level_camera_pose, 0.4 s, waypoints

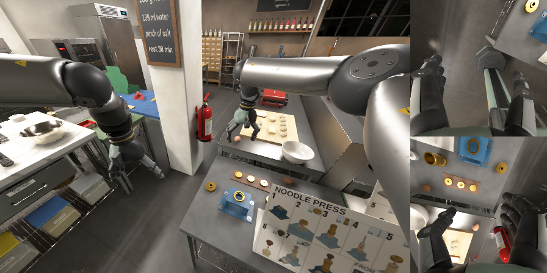R 167 376 506, 0 100 0, -100 0 8, 87, tips 0 -53 145, 23 51 147, 0 51 147, -23 51 147. L -220 370 292, 0 100 0, 100 0 -8, 126, tips 0 76 145, 23 -74 147, 0 -74 147, -23 -74 147. Base. Camera 715, 0 59 81, 100 0 0
R542594377500600500400500508087t500500500i500500500m500500500r500500500 L445593323500600500600500492126t500500500i500500500m500500500r500500500 B500500500

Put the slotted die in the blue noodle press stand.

R556627377501600500406501467087
